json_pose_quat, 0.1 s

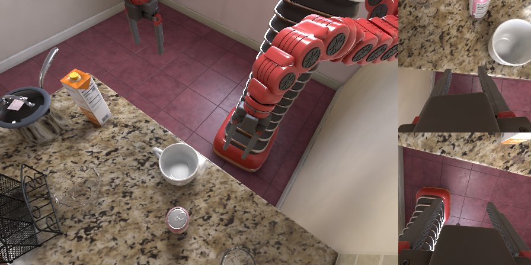R 591 -400 1215, 0 0 -100, 0 -100 0, 80. L 727 -11 1121, 38 1 -92, 5 -100 1, 46. Camera 1004 -6 1623, -47 -21 -86, -50 86 6
{"right": {"position": [0.591, -0.400, 1.215], "rotation": [0.001, -1.000, 0.000, 0.001], "gripper": 0.080}, "left": {"position": [0.727, -0.011, 1.121], "rotation": [0.002, -0.981, -0.027, -0.194], "gripper": 0.046}}

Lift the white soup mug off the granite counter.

{"right": {"position": [0.590, -0.401, 1.215]}, "left": {"position": [0.731, -0.029, 1.110], "rotation": [0.000, -0.973, -0.027, -0.230]}}
